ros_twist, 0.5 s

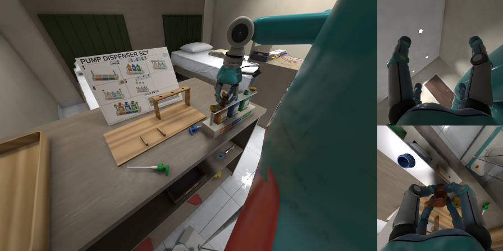R 291 -492 929, 3 1 -100, 25 97 1, 20, tips 0 -16 122, 17 0 122, 0 17 122, -16 0 122. L 228 105 1460, -71 -41 57, -59 79 -17, 126, tips 0 73 123, 73 0 123, 0 -73 123, -73 0 123. Base. Head -52 41. Camera 128 -66 1178, 47 -59 -66, -78 -62 0

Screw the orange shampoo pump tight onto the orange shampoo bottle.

right_twist: {linear: {x: 0.000, y: 0.000, z: -0.014}, angular: {x: 0.00, y: 0.00, z: 0.00}}
right_gripper: {position: 0.005}
right_thumb: {thumb_x: 0.000, thumb_y: 0.000, thumb_z: 0.000}
right_index: {index_x: 0.000, index_y: 0.000, index_z: 0.000}
right_middle: {middle_x: 0.000, middle_y: 0.000, middle_z: 0.000}
right_ring: {ring_x: 0.000, ring_y: 0.000, ring_z: 0.000}
left_twist: {linear: {x: 0.000, y: 0.000, z: 0.000}, angular: {x: 0.00, y: 0.00, z: 0.00}}
left_gripper: {position: 0.126}
left_thumb: {thumb_x: 0.000, thumb_y: 0.000, thumb_z: 0.000}
left_index: {index_x: 0.000, index_y: 0.000, index_z: 0.000}
left_middle: {middle_x: 0.000, middle_y: 0.000, middle_z: 0.000}
left_ring: {ring_x: 0.000, ring_y: 0.000, ring_z: 0.000}
cmd_vel: {linear: {x: 0.000, y: 0.000}, angular: {z: 0.000}}
head: {pan: 0.00, tilt: 0.00}
